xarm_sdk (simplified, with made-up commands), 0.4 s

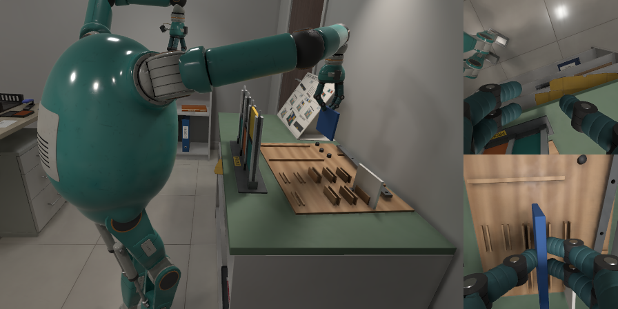R 578 -367 259, 5 -3 -100, 81 -58 6, 2, tips 0 -9 144, 12 10 146, -12 10 146. L 379 268 359, 0 1 -100, 89 45 0, 35, tips 0 27 145, 12 -26 147, -12 -26 147. Base. Camera -352 -835 482, 65 65 -40, 72 -69 6
right.set_servo_cartesian([577.7, -367.1, 258.9, 176.6, -0.5, 54.6])
right.set_gripper_position(14)
right.move_thumb(0.0, -9.0, 144.2)
right.move_index(11.5, 10.2, 146.1)
right.move_middle(-11.5, 10.2, 146.2)
left.set_servo_cartesian([378.5, 267.8, 358.7, 179.9, -0.5, 117.0])
left.set_gripper_position(238)
left.move_thumb(0.0, 26.5, 145.3)
left.move_index(11.5, -25.9, 147.2)
left.move_middle(-11.5, -25.9, 146.8)
base.move(0.0, 0.0, 0.0)

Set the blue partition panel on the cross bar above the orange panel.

right.set_servo_cartesian([534.0, -285.3, 302.7, 177.0, -0.5, 53.4])
right.set_gripper_position(0)
right.move_thumb(0.0, 19.3, 125.6)
right.move_index(11.5, -14.8, 133.1)
right.move_middle(-11.5, -14.8, 133.2)
left.set_servo_cartesian([378.9, 267.9, 358.8, 179.8, -0.5, 117.0])
left.set_gripper_position(240)
left.move_thumb(0.0, 26.6, 145.3)
left.move_index(11.5, -26.9, 147.1)
left.move_middle(-11.5, -26.0, 146.7)
base.move(0.1, 0.1, 0.0)
